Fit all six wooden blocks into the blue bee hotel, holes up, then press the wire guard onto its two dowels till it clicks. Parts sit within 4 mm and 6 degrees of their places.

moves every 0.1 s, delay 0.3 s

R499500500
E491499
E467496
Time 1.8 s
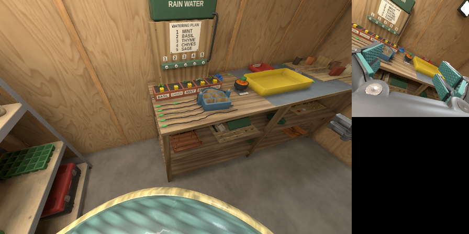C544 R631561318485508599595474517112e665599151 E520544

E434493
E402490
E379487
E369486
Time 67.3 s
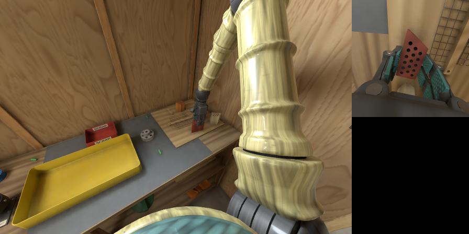C539 R542646422501600501467500595045e550487357 E469539

R500489500
R500477500
R499462500e506479478
R499453499
R496448500500502500500
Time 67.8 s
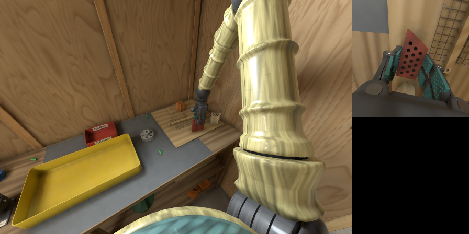C539 R542641422501600501468500595045e550484353 E469539

R492450502500505500500
R483458506500509500500
R474468510500514500500e475490488
R469482511500517499500e468498497
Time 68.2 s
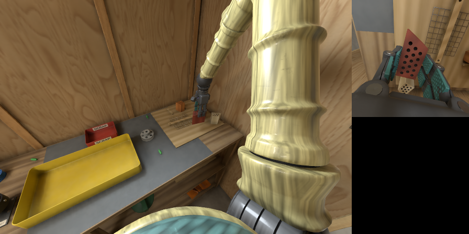C539 R541620422501600501471499596045e550473342 E469539

R468494511500518499500e465504502
R468499511500518500500e465507505
R468499511500518501500
R470499510500517500500
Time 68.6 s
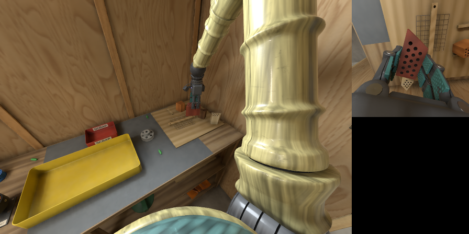C539 R529612427502600501494499600045e537472339 E469539

R473499509500515500500
R478499507500512500500
R485500505501509500500
R493499503
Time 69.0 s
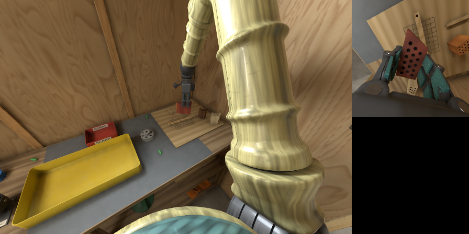C539 R516612431502600500520500598045e523475340 E469539

R498499500
R500499499
hold
hold
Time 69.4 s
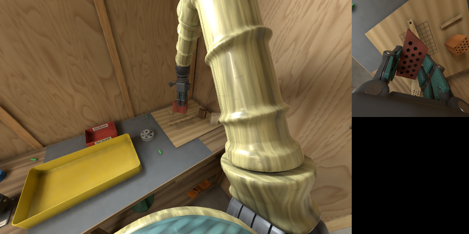C539 R511612433502600501527499596045e518476341 E469539

hold
hold
R500499499
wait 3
B500500503
B500500510
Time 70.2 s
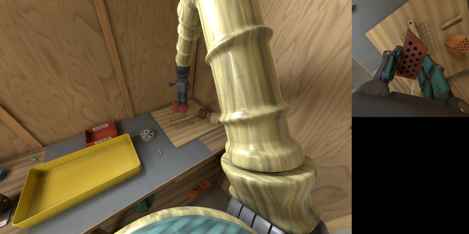C539 R511612432502600501527499596045e518476340 E469539

B500500518
B500500525
R498498499 B500500532
B500500539
R498499500 B500500546
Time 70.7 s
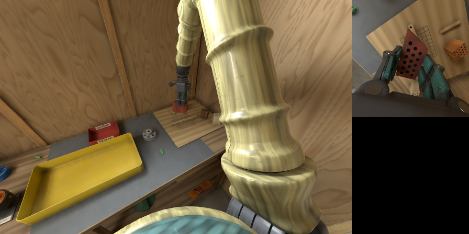C539 R511612432501600501527499596045e517476341 E469539

B500500552
B500500558
R499499499 B500500563
B500500567
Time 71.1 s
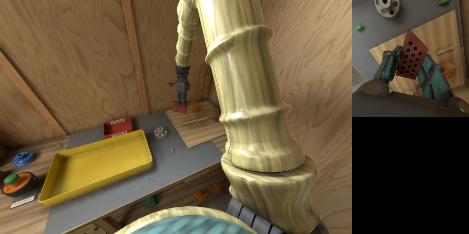C539 R511612433501600501527499596045e515476341 E469539

B500500571
R499499499 B500500575
B500500579
B500500581
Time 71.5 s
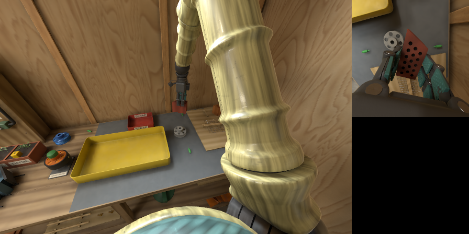C539 R511612433502600500527499596045e518476340 E469539

B500500582
R499499499 B500500583
B500500584
B500500584
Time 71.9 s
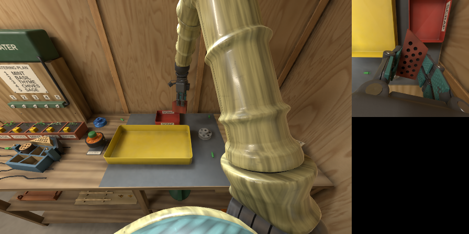C539 R511612432502600500527499596045e514476340 E469539

B500500583
B500500581
B500500578
B500500576
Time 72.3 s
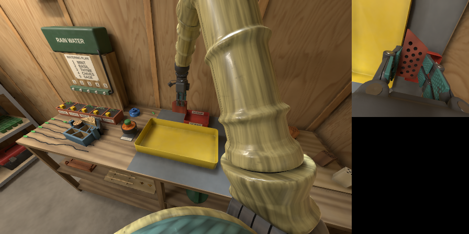C539 R511612432502600500527499596045e517476340 E469539

B500500573
B500500568
B500500563
R501498499500500501500 B500500558
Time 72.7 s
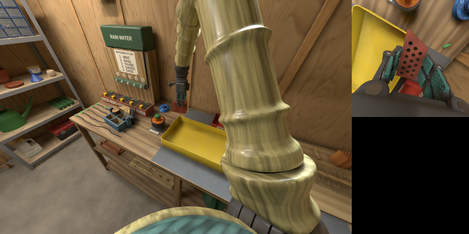C539 R511612432502600500527499596045e517476340 E469539

B500500553
R501499499 B500500547
B500500541
R501499500 B500500534
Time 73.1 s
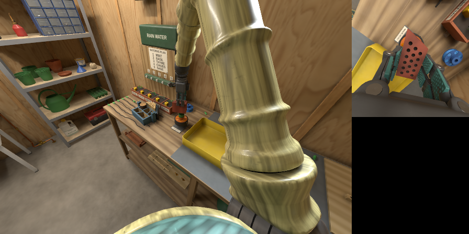C539 R511611432501600500527499596045e516476341 E469539

B500500527
B500500519
R501499499 B500500512
R502499499
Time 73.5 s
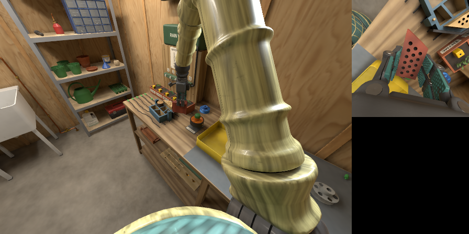C539 R511612433501600500527499596045e517476341 E469539

hold
hold
hold
hold
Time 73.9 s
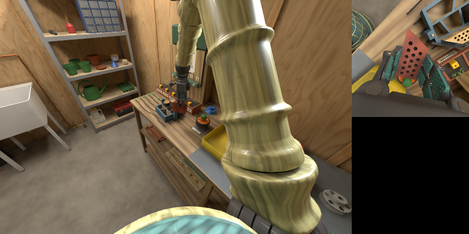C539 R512612432501600500527499596045e519476341 E469539

R495500503500503500500
R489501508500507500500
R483503513500511500500
R479504516500514500500
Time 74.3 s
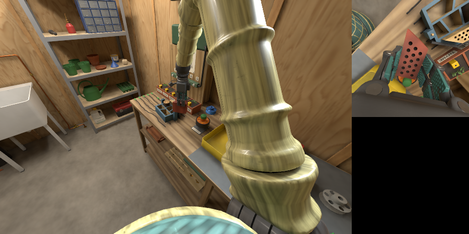C539 R511612433501600500528499596045e518477341 E469539

R477504518500516500500
R477504519500517500500
R476504520501517499500
R475504520501517499500
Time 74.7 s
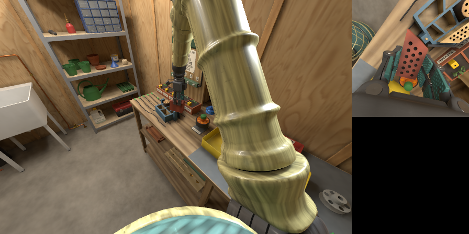C539 R504613439501600500545500590045e508483344 E469539

R474504519500517500500
R476504519500517500500
R478505519501517500500
R479508517501515500500e485521510
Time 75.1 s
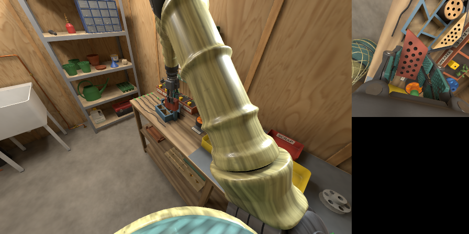C539 R493615447502600499566499575045e497492348 E469539

R483516513500511500500e490521512
R490525508500508500500
R496528504
R499523501
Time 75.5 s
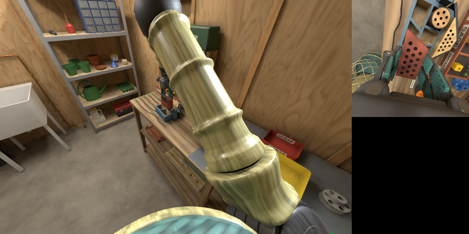C539 R483619455501600499582499558045e489502353 E469539

R500512499
R500503498
hold
hold
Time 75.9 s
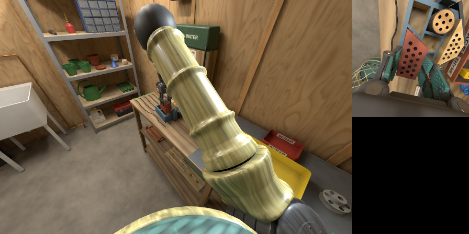C539 R481629457501600499585500553045e488507355 E469539

hold
hold
R499499500
hold
hold
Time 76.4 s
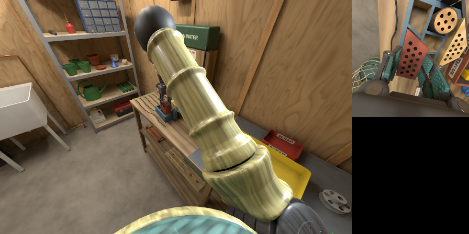C539 R481630457501600499585500553045e488508356 E469539

hold
R498504498501500500500
R497509498501500501500
R497511499
R499513500
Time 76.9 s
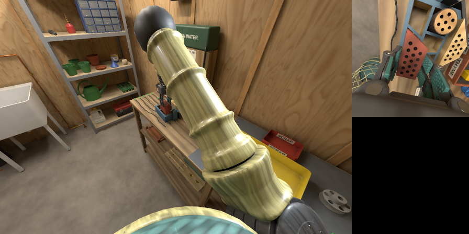C539 R481630457501600499585499553045e487508356 E469539

R500519499
R500523499
R499521500
R500516500
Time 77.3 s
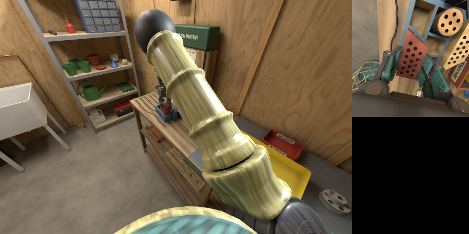C539 R480636457500600500585500553045e487511358 E469539

R500509499501500500500
hold
hold
hold
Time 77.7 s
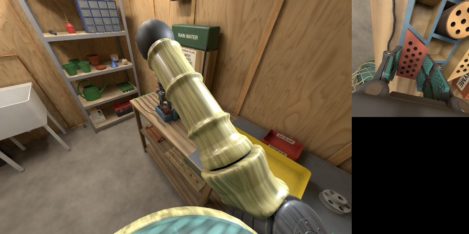C539 R480645456500600500585500553045e486515360 E469539

R500500500500500500510
R500497500
R500487499
R500475499
